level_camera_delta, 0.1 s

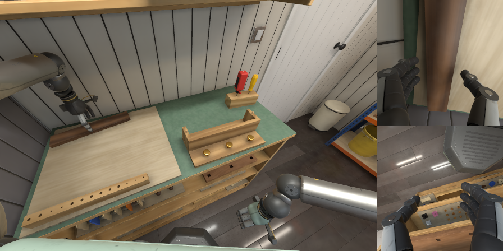R 288 744 115, 0 100 -1, -99 -1 -16, 83, tips 0 -51 145, 23 50 147, 0 49 147, -23 50 147. L -518 510 497, -1 100 2, 50 2 -87, 86, tips 0 53 145, 23 -51 147, 0 -51 147, -23 -51 147. Base. Head 2 47. Camera 1434, 0 73 68, 100 0 0

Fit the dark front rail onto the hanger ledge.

R500500500500500500501t500500500i500500500m500500500r500500500 L502516501500499500501t500501500i500499500m500500499r500500501 B500500500 E499500
